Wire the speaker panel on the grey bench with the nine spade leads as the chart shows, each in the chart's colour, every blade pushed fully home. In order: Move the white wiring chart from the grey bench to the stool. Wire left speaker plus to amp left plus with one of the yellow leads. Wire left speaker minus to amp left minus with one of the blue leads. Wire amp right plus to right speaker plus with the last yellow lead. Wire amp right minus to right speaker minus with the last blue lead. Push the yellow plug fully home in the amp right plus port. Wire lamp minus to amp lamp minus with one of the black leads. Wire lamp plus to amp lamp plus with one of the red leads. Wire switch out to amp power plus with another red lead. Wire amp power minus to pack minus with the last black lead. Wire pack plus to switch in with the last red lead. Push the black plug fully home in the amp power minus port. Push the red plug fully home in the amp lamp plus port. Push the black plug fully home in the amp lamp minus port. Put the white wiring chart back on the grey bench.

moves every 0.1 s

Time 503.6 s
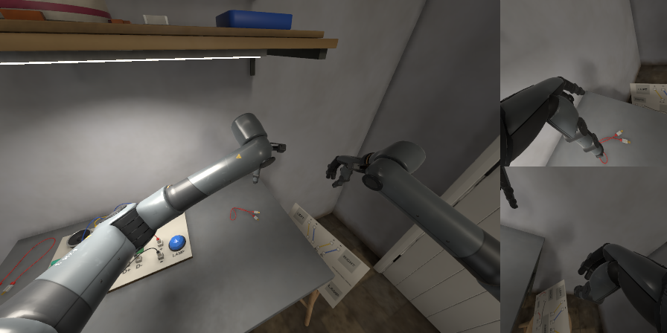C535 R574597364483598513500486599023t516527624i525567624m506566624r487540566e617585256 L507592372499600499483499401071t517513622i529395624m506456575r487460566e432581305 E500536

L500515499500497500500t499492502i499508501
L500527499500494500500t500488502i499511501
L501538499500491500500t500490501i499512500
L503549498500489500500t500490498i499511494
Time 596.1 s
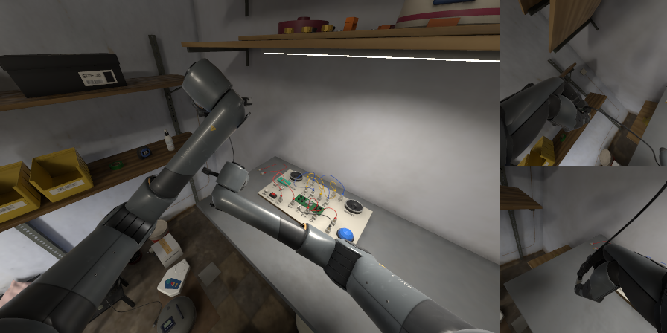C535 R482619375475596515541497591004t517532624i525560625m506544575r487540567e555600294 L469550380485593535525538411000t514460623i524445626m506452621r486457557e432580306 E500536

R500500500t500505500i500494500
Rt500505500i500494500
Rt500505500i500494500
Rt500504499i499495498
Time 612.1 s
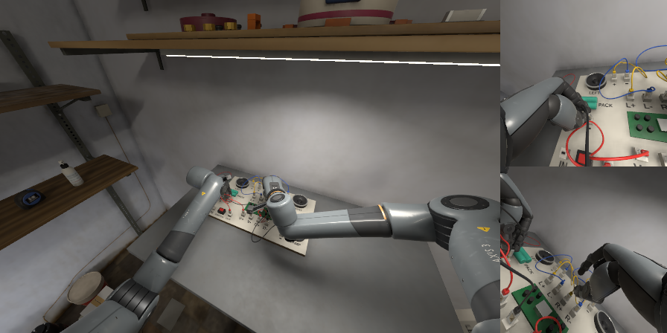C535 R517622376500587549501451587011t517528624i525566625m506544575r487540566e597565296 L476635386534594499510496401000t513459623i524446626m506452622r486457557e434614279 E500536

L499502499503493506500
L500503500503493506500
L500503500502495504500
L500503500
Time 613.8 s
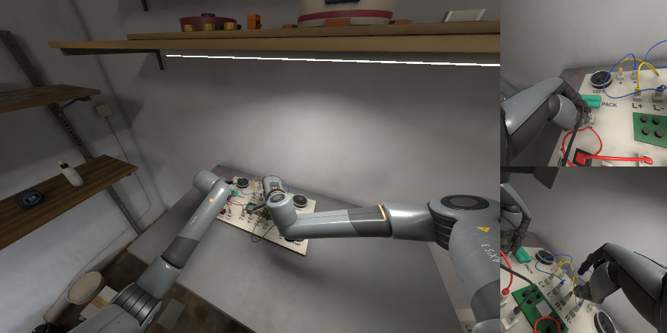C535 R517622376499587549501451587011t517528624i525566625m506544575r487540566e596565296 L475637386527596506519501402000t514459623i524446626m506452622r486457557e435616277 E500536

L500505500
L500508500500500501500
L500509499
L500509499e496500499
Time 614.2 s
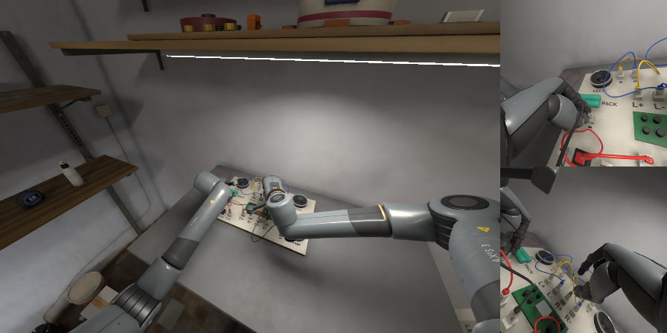C535 R517622376499587549501451587011t517528624i525566625m506544575r487540566e596565296 L475638386526596507519502402000t514459623i524446626m506452622r486457557e435616278 E500536

L500511500e493499500
L499511500
L500511500
L500513499
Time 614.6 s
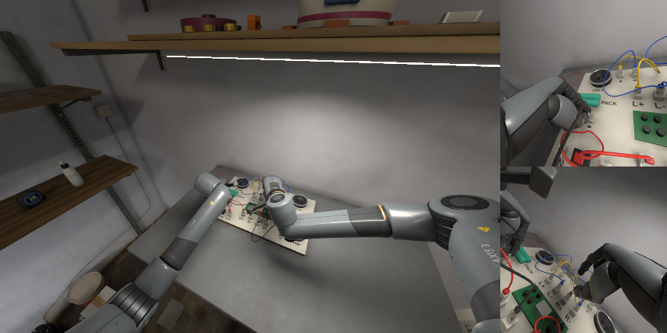C535 R517622376499587550501450587011t517528624i525566625m506544575r487540566e596565297 L475639387526596508519503402000t514459623i524446626m506451622r486457557e433616278 E500536

L500515499
L500517500
L500501501499500500500
hold
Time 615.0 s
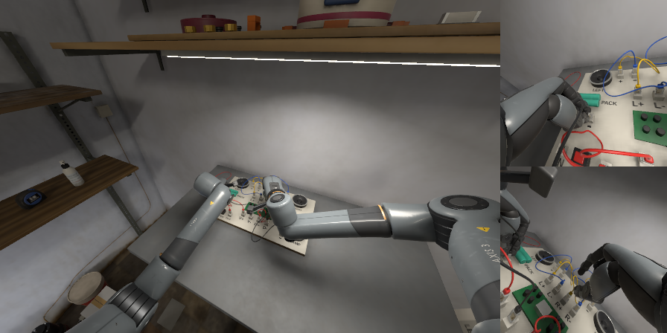C535 R517622376499587549501451587011t517528624i525566625m506544575r487540566e596565296 L475639386526596508519503402000t514459623i524445626m506451622r486457557e433616278 E500536

hold
hold
hold
hold
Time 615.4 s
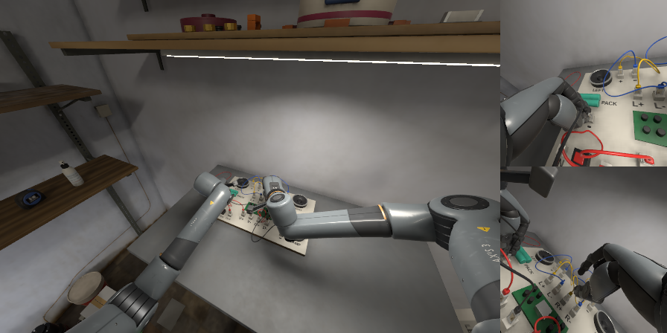C535 R517622376499587549501451587011t517528624i525566625m506544575r487540566e596565296 L475639386526596508519503402000t514459623i524446626m506451622r486457557e433616278 E500536

hold
hold
hold
hold
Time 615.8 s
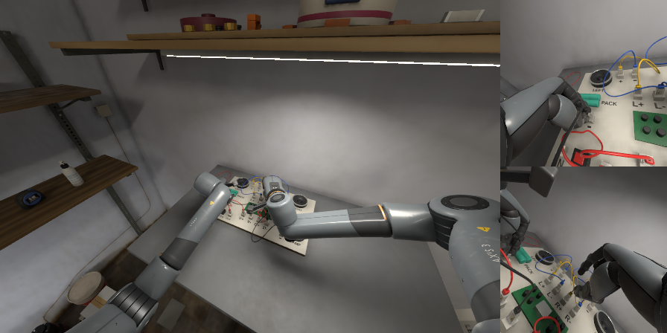C535 R517622376500587549501451587011t517528624i525566625m506544575r487540566e596565296 L475639386526596508519502402000t514459623i524446626m506451622r486457557e433616277 E500536

L500500500
hold
hold
hold
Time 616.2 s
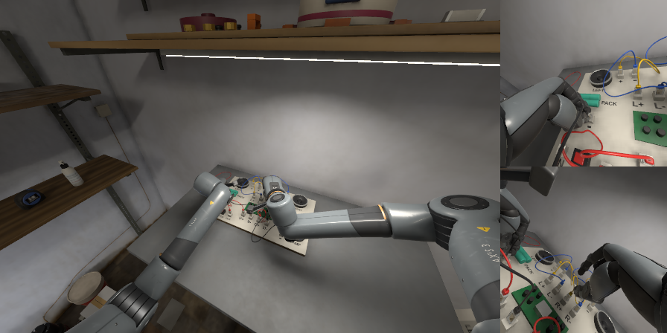C535 R517622376500587549501451587011t517528624i525566625m506544575r487540566e596565296 L475639386526596507519502402000t514459623i524446626m506451622r486457557e433616277 E500536

L500500500
hold
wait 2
R499494498 L500501500t507474488i498520491m500507496
R499485496 L500501499499500500500t505484494i499511496m500500499r500501502
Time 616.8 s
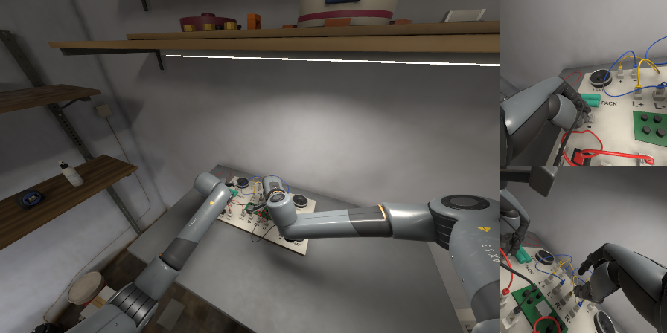C535 R517621375499587549501451587011t517528624i525566625m506544575r487540566e597565296 L475639386526596507519502402000t514459623i524446626m506451622r486457557e433616277 E500536

R500474493499500500500 L499499499t504502499i500498498m500490502r500503506
R503467491496500500500e509477496 L498496499t503513501i501492499m500484503r500501507
R512462490492500500500 L495489499t503515501i501489498m500485502r500501506
R523462489487500499500 L492482498t502513501i501489499m500491501r500500505
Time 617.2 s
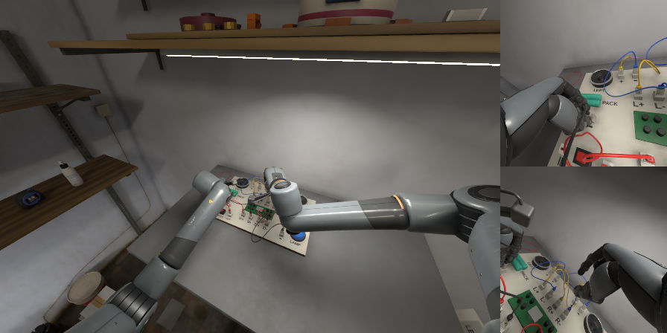C535 R519608372499590544501456590011t517528624i525566625m506544575r487540566e601556293 L474637385526596506519501402015t517469623i525438625m506437624r487459564e433615277 E500536

R537467489481500499500 L488474497t500505500i500495499
R546473490477500499500 L484466497t500501500i500499500
R546478492478500499500e519465471 L484458497t500499500
R539482493480500500500 L485453496t500499500
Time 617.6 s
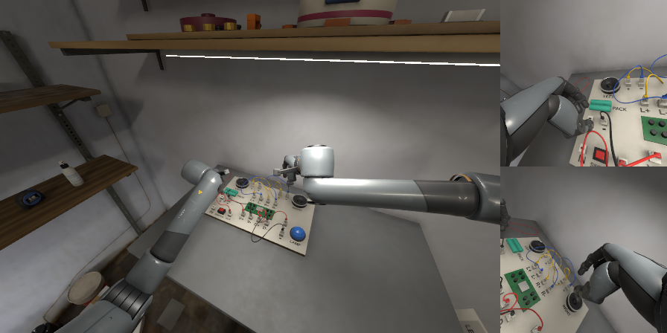C535 R534597367500598520500480598011t517527624i525566625m506544575r487540566e611541282 L469625385526596507519502402024t517474623i525433624m506433624r487459567e429613280 E500536

R528487495485500500500 L489450494500500501500i500501500
R518492497490500500500 L493450491501501501500
R509497498495500500500 L496457483502504503500
R503499499498500500500 L497468474503508504500
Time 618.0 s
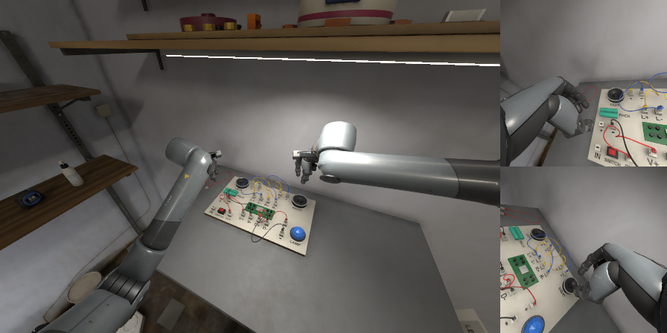C535 R545592364499600501500499600011t517527624i525566625m506544575r487540566e613536277 L465604381525597508518503402023t517473623i525434624m506433624r487459567e427610284 E500536

R500499500 L497480468505510505500
L496490466505510506500
L497497472504508505500
L499500481502506503500
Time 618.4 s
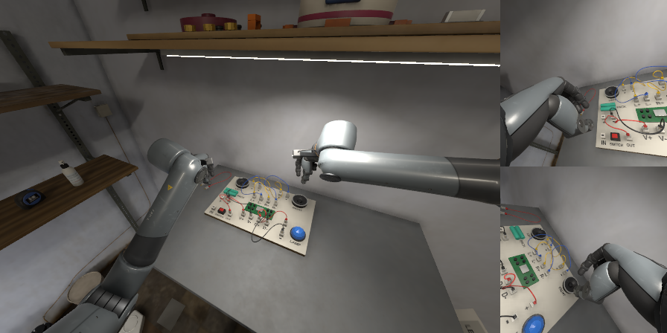C535 R545592364499600500500500600011t517527624i525566625m506544575r487540566e613536277 L463596368518598512504512401023t517473623i525434624m506433624r487459567e422613277 E500536

L500501491501504502500
hold
hold
hold
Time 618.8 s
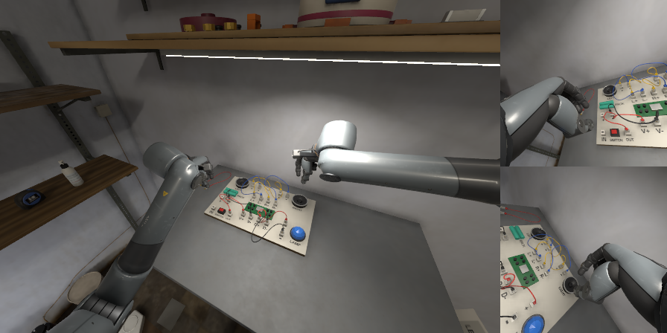C535 R545592364499600500500500600011t517527624i525566625m506544575r487540566e613536277 L463597364517598513499513401023t517473623i525434624m506433624r487459567e421614275 E500536

L500500499
Rt500496501i501506502
Rt500484502i502519503
Rt500470500i503531500
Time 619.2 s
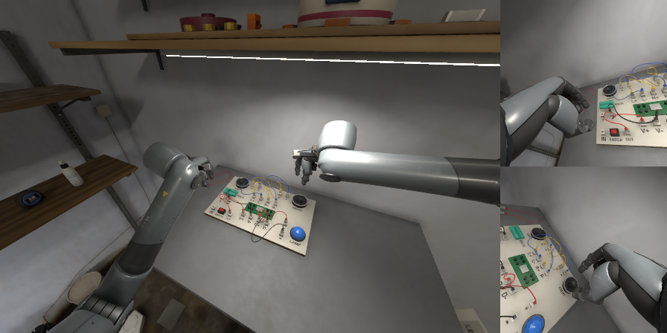C535 R545592364499600500500500600020t517522625i526574627m506544575r487540566e613536277 L463597364517598513499513401023t517473623i525434624m506433624r487459567e421614275 E500536

Rt500466498i503531497
Rt500475496i502521496
L500500500
hold
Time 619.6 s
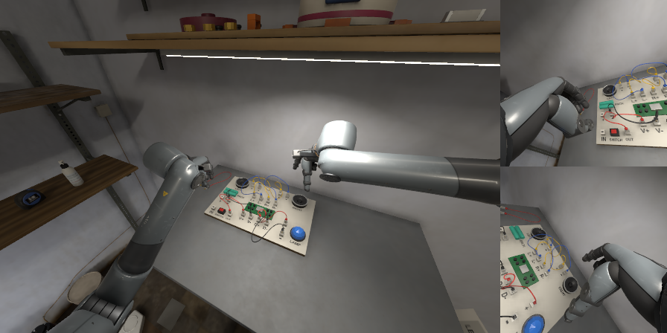C535 R545592364499600500500500600070t517488622i529605624m506544575r487540566e613536277 L463597364517598513499513401023t517473623i525434624m506433624r487459567e421614275 E500536

hold
hold
hold
hold
Le496498501
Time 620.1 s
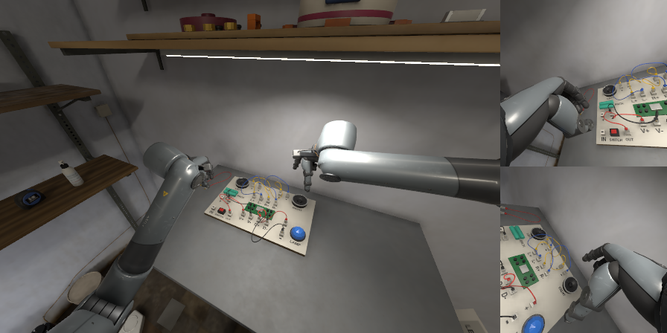C535 R545592364499600500500500600071t517487622i529605624m506544575r487540566e613536277 L463597364517598513499513401023t517473623i525434624m506433624r487459567e421614275 E500536

Le485493501
L500499500e473486502
L500499500e467481502
L500499500e467478502
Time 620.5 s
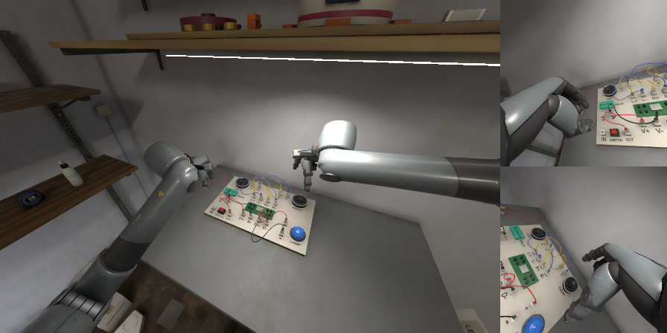C535 R545592364499600500500500600071t517487622i529605624m506544575r487540566e613536277 L463597364516598513499513401023t517473623i525434624m506433624r487459567e411608276 E500536

Le468476501
Le470474501
L501499500e472473501
Le476474500
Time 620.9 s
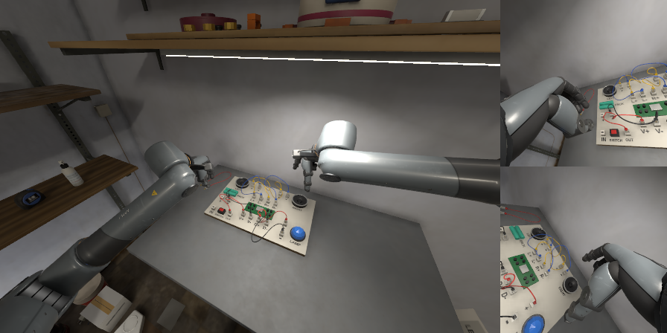C535 R545592364499600500500500600071t517487622i529605624m506544575r487540566e613536277 L463597364516598513499513401023t517473623i525434624m506433624r487459567e398597277 E500536

hold
hold
hold
hold
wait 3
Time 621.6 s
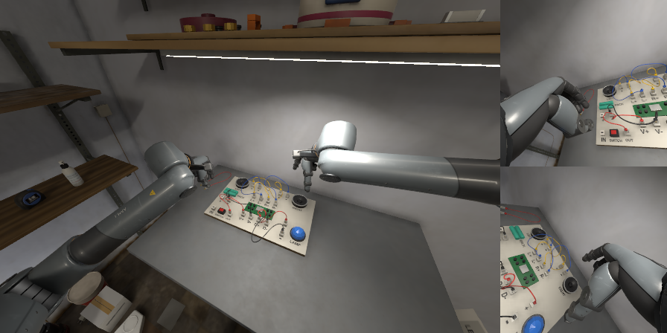C535 R545592364499600500500500600071t517487622i529605624m506544575r487540566e613536277 L463597364517598513499513401023t517473623i525434624m506433624r487459567e395594277 E500536

Re501504500
Re502515502
Re503524503
Re503529503
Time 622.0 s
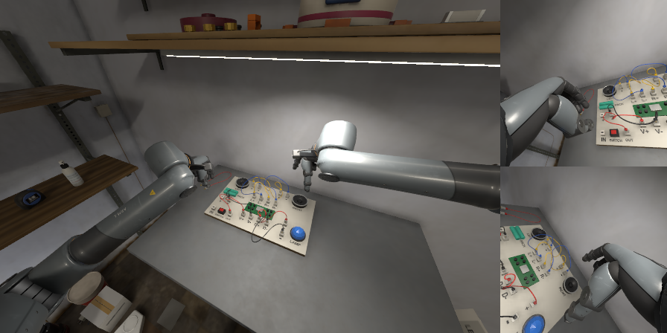C535 R545592364499600500500500600071t517487622i529605624m506544575r487540566e614541278 L463597364517598513499513401023t517473623i525434624m506433624r487459567e395594277 E500536

R500500500e503529502
Re499530504
Re498533504 Le500502500
Re497536503
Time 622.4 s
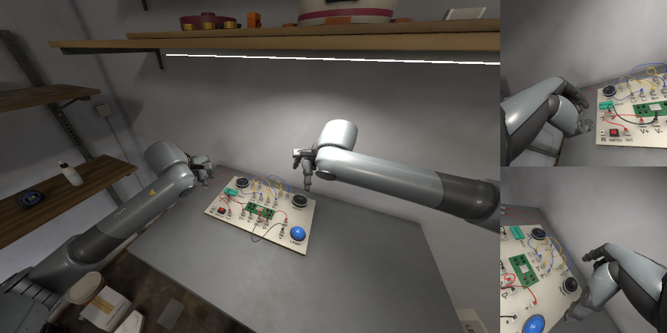C535 R545592364499600500500500600071t517487622i529605624m506544575r487540566e614554279 L463596364517598513499513401023t517473623i525434624m506433624r487459567e396594277 E500536

Re494536504
Re490540505
R499500500e487541505
Re483541505
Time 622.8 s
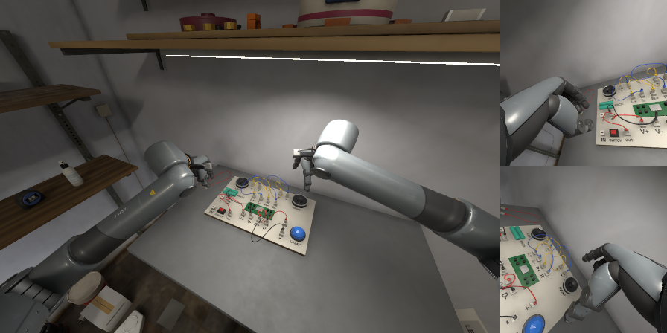C535 R545592364499600500500500600071t517487622i529605624m506544575r487540566e610571281 L463597364517598513499513401023t517473623i525434624m506433624r487459567e395594277 E500536

Re480541504
R500500500e481534503
Re488518502
hold
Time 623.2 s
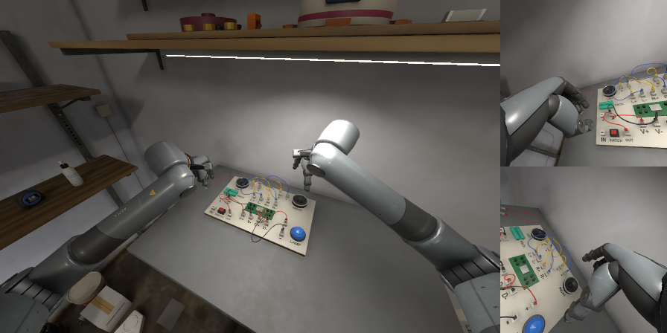C535 R545592364499600500500500600071t517487622i529605624m506544575r487540566e603585282 L463597364517598513499513401023t517473623i525434624m506433624r487459567e396594277 E500536

hold
hold
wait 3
B499500502
B493500512
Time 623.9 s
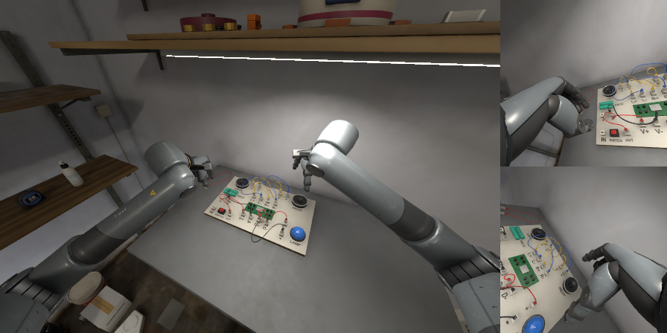C535 R545592364500600500500500600071t517487622i529605624m506544575r487540566e603585282 L463597364516598513499513401023t517473623i525434624m506433624r487459567e396594277 E500536

B483500528
R498498497 L498498497 B473499545
L496497495 B466498558
R496497496 B461498566
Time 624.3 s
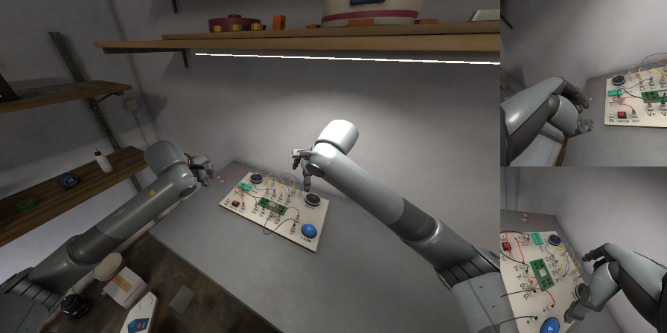C535 R545592364499600499500501600071t517487622i529605624m506544575r487540566e602585282 L462597364516598512499513401023t517473623i525434624m506433624r487459567e395594276 E500536

L498499498 B458497569
B457497570
B459497566
B464498557
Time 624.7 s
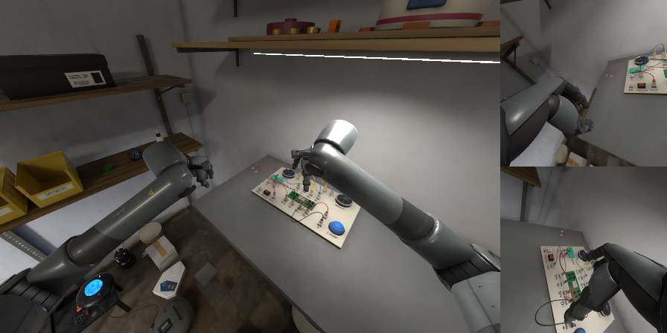C535 R545592364500600500500500600071t517487622i529605624m506544575r487540566e601585283 L462597364517598513499513401023t517473623i525434624m506433624r487459567e394594272 E500536

B470499546
R502501502 L503501502 B478499534
L503502503500500500500 B488500518
R503502502 L503502503 B499500505
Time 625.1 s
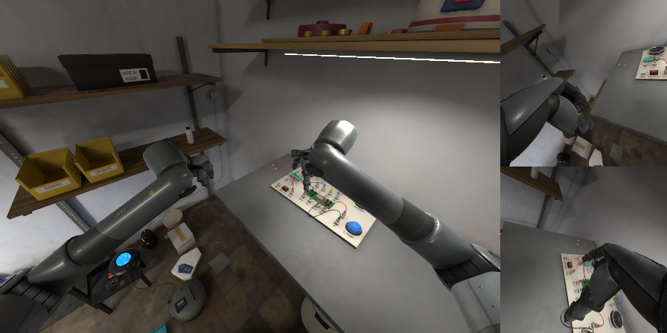C535 R545592365500600500500500600071t517487622i529605624m506544575r487540566e603585283 L463597365517598513499514401023t517473623i525434624m506433624r487459567e396594278 E500536

B512500499
L502501503 B525500501
B537500504
B546500506
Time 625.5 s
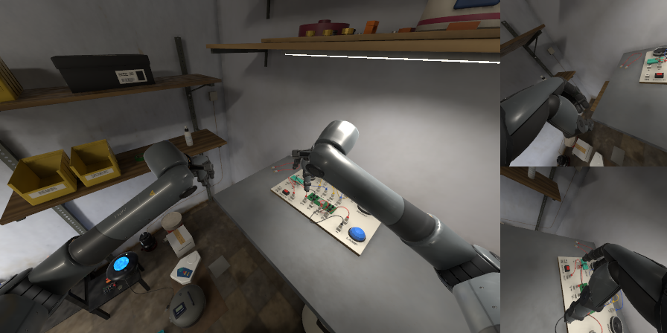C535 R545592364500600500500500600071t517487622i529605624m506544575r487540566e602585283 L463596365517598513499514401023t517473623i525434624m506433624r487459567e395594278 E500536

B554500506
B559500506
B561500506
B561500506
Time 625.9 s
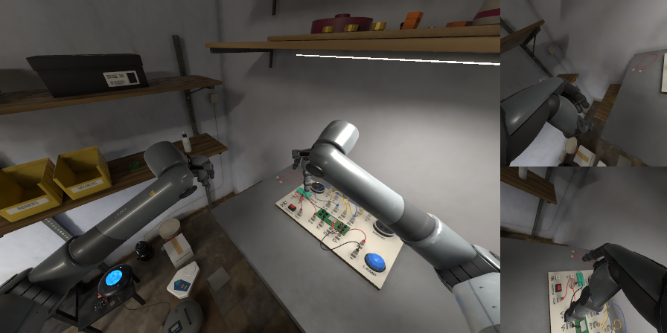C535 R545592364500600500500500600071t517487622i529605624m506544575r487540566e603585282 L463597364517598513499513401023t517473623i525434624m506433624r487459567e395594277 E500536

B557500505
B550500504
B541500504
B530500503
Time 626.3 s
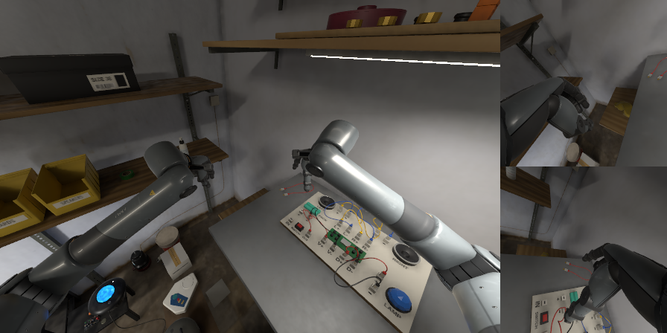C535 R545593364500600499500501600071t517487622i529605624m506544575r487540566e603585281 L463597364517598512499513401023t517473623i525434624m506433624r487459567e396594276 E500536

B518500501
hold
hold
hold
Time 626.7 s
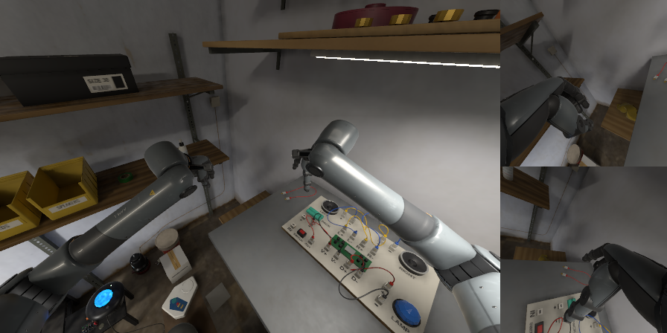C535 R545592364500600500500500600071t517487622i529605624m506544575r487540566e603585282 L463597364517598513499513401023t517473623i525434624m506433624r487459567e396594277 E500536

hold
hold
hold
hold
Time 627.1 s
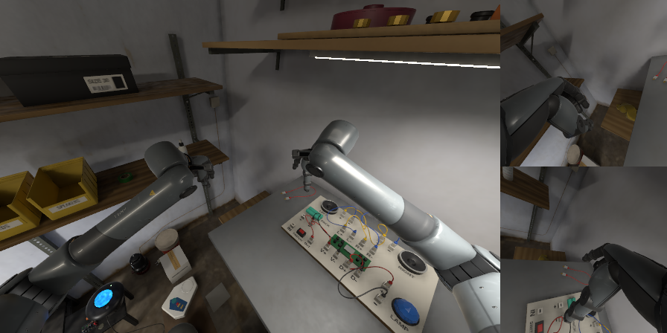C535 R545592364500600500500500600071t517487622i529605624m506544575r487540566e603585282 L463597364517598513499513401023t517473623i525434624m506433624r487459567e395594276 E500536

hold
hold
hold
hold
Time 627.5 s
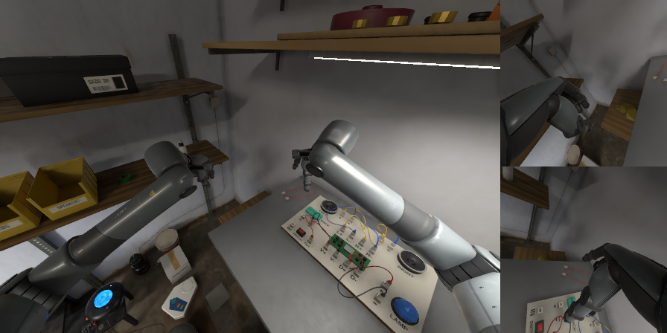C535 R545592364500600500500500600071t517487622i529605624m506544575r487540566e603585282 L463597364517598513499513401023t517473623i525434624m506433624r487459567e395594277 E500536

hold
hold
hold
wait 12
R500505505t500511502i500496501
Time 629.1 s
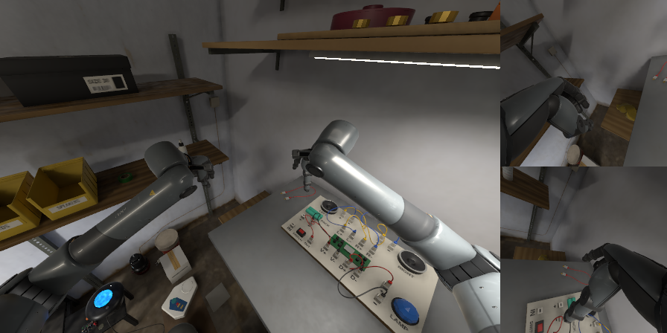C535 R545592364500600500500500600071t517487622i529605624m506544575r487540566e603585282 L463597364517598513499513401023t517473623i525434624m506433624r487459567e395594277 E500536

R500512511t500516501i499491501
R500521519t500517496i499488501
R501530526t500514490i499490499
R501537534t500513486i499491494
